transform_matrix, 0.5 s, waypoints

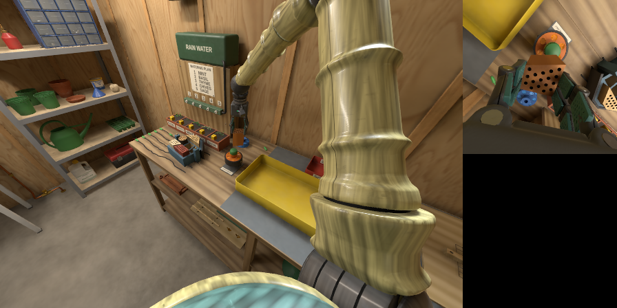R 755 -480 230, 0 0 -100, 67 75 0, 55. Base. Head -31 39. Camera 124 -45 683, 66 -40 -63, -52 -85 0
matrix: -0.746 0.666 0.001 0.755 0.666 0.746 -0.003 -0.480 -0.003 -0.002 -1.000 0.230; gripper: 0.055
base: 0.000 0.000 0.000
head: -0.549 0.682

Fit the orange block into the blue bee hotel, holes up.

matrix: -0.738 0.675 0.001 0.754 0.675 0.738 -0.002 -0.481 -0.002 -0.001 -1.000 0.230; gripper: 0.050
base: 0.000 0.000 0.174
head: -0.542 0.683
